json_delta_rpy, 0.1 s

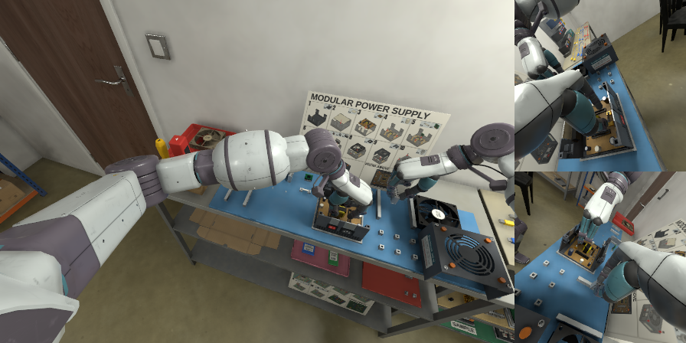R 644 -305 953, 0 1 -100, 8 100 1, 0, tips 22 45 153, 24 75 154, 9 56 78. L 549 -146 930, 0 0 -100, -8 100 0, 12, tips 21 -36 153, 23 -81 155, 9 -54 93. Base. Head 14 48. Camera 141 18 1516, 64 17 -75, 25 -97 0

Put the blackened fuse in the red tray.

{"left": {"position": {"x": -1.2, "y": 2.5, "z": -4.1}, "rotation": {"roll": -2.3, "pitch": 0.9, "yaw": -1.0}, "grip": 0.11, "thumb": {"thumb_x": 0.9, "thumb_y": 1.0, "thumb_z": 1.2}, "index": {"index_x": 0.2, "index_y": -1.2, "index_z": 0.0}}}
